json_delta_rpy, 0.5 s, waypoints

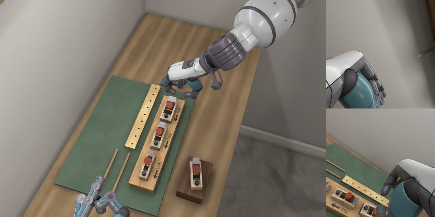R 578 -225 236, 2 0 -100, 100 7 2, 12, tips 24 36 133, 26 81 135, 9 54 93. L 602 222 433, 34 -93 18, -94 -34 -1, 0, tips 29 -54 100, 26 -60 154, 8 -54 93. Base. Camera 369 444 1130, 22 -54 -81, -92 -38 1

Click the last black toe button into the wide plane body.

{"right": {"position": {"x": -20.1, "y": 2.9, "z": 34.3}, "rotation": {"roll": -0.2, "pitch": 0.6, "yaw": 0.0}, "thumb": {"thumb_x": 0.4, "thumb_y": -0.5, "thumb_z": 0.5}, "index": {"index_x": 0.0, "index_y": -0.1, "index_z": 0.0}, "middle": {"middle_x": 0.0, "middle_y": 0.0, "middle_z": 0.2}}, "left": {"position": {"x": 0.3, "y": 0.1, "z": -0.6}, "rotation": {"roll": 0.0, "pitch": 0.1, "yaw": 0.0}, "thumb": {"thumb_x": 0.0, "thumb_y": -0.4, "thumb_z": -0.1}, "index": {"index_x": -0.1, "index_y": 0.3, "index_z": 0.2}, "middle": {"middle_x": 0.2, "middle_y": -0.4, "middle_z": 0.2}}, "base": {"forward": -0.1, "left": -0.1, "turn_left": 0.0}}
